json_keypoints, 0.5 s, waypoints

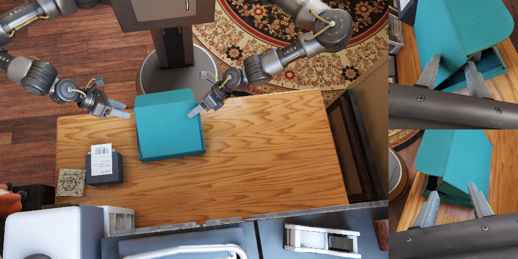R 464 -188 172, 13 70 -70, 79 35 50, 48. L 478 54 119, 21 -74 -64, -62 40 -67, 42. Base. Camera 862 39 1160, -29 1 -96, 12 99 -3
{"right": {"points": [447.6, -272.4, 255.2, 436.7, -199.5, 154.6, 490.5, -176.1, 188.6]}, "left": {"points": [452.4, 142.8, 195.4, 458.8, 66.6, 97.8, 497.3, 41.9, 139.3]}, "base": [0.0, 0.0, 0.000]}

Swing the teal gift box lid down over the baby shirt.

{"right": {"points": [413.3, -225.9, 263.4, 396.3, -154.3, 162.3, 458.3, -134.8, 190.5]}, "left": {"points": [452.4, 142.6, 195.2, 459.0, 66.6, 97.7, 497.4, 41.8, 138.9]}, "base": [0.3, 0.4, 0.000]}
